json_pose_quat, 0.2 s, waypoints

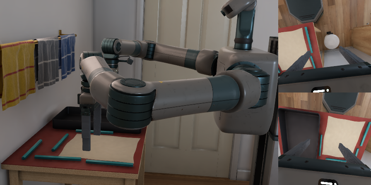R 580 -165 162, 0 0 -100, 0 100 0, 128. L 565 229 142, 0 0 -100, 0 100 0, 128. Base. Camera 313 1195 539, 10 -97 -23, -99 -11 3
{"right": {"position": [0.580, -0.165, 0.162], "rotation": [0.002, 0.001, -1.000, 0.001], "gripper": 0.128}, "left": {"position": [0.565, 0.229, 0.142], "rotation": [0.000, 0.000, 1.000, 0.001], "gripper": 0.128}, "base": [0.000, 0.000, 0.000]}

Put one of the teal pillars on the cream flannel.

{"left": {"position": [0.549, 0.239, 0.142], "rotation": [-0.001, 0.000, 1.000, 0.001]}, "base": [0.011, -0.007, -0.001]}
